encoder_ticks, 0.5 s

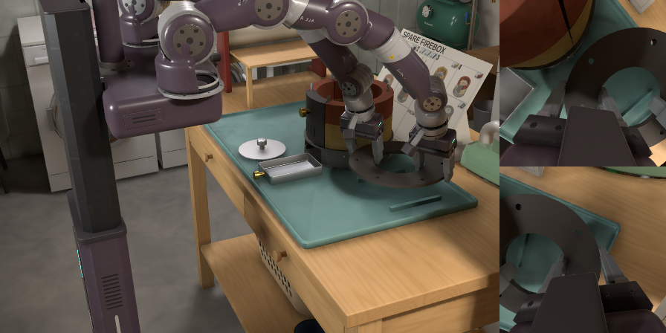R joints 10 71 23 44 23 31 -60, 621 -245 89, 25 16 -96, 53 -85 0, 61. L joints -38 76 14 50 -27 38 91, 526 -92 89, 24 16 -96, 53 -85 0, 61. Torso joints 920. Base. Camera -237 -1363 792, 30 84 -45, 93 -35 -4
2162,2862,2313,2546,2304,2396,1361,61,1621,2909,2207,2616,1745,2475,3079,61,920,0,0,2048

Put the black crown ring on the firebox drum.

2162,2836,2318,2562,2298,2396,1366,50,1620,2882,2214,2635,1742,2476,3082,50,920,0,0,2048
